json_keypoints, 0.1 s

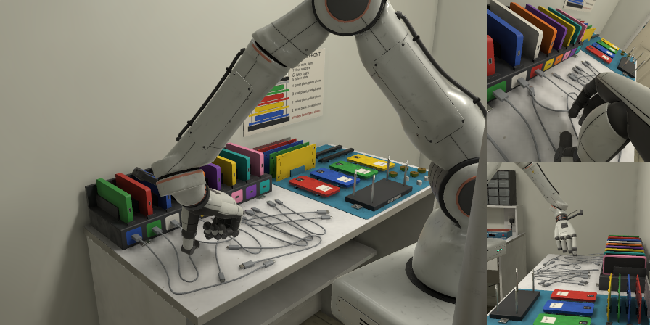R 535 254 31, 21 4 -98, 40 -92 5, 16, tips 24 41 155, 24 93 157, 9 61 105, -14 57 94, -30 55 85. Base. Camera -317 684 572, 79 -51 -34, -55 -84 -2
{"arm": {"points": [510.0, 249.9, 148.1, 527.7, 270.6, 29.9, 541.8, 238.1, 31.6], "thumb": [24.2, 40.5, 154.7], "index": [24.2, 93.3, 156.7], "middle": [8.9, 61.4, 105.0], "ring": [-14.0, 57.0, 93.7], "little": [-30.2, 55.4, 84.7]}, "base": [0.0, 0.0, 0.000]}

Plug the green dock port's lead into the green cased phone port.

{"arm": {"points": [507.4, 256.6, 159.4, 520.3, 283.9, 41.2, 537.6, 243.2, 42.0], "thumb": [22.7, 32.5, 156.7], "index": [22.7, 100.8, 158.7], "middle": [8.8, 61.6, 105.3], "ring": [-14.1, 57.3, 93.4], "little": [-29.9, 55.4, 84.5]}, "base": [0.2, 0.1, 0.000]}
